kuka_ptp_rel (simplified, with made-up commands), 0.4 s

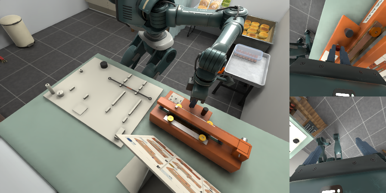R joints 147 48 -115 109 -50 98 -125, 357 -214 269, 0 0 -100, 0 -100 0, 110. L joints 78 128 -79 105 -83 89 -74, 154 616 74, 0 0 -100, 79 62 0, 15. Torso joints 247. Base. Camera 519 800 561, -36 -50 -79, -83 55 2

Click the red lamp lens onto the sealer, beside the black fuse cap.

L: PTP_REL {A1 0.00, A2 0.01, A3 -0.56, A4 0.07, A5 -0.14, A6 -0.54, A7 -0.01}
L: GRIP(0.0)
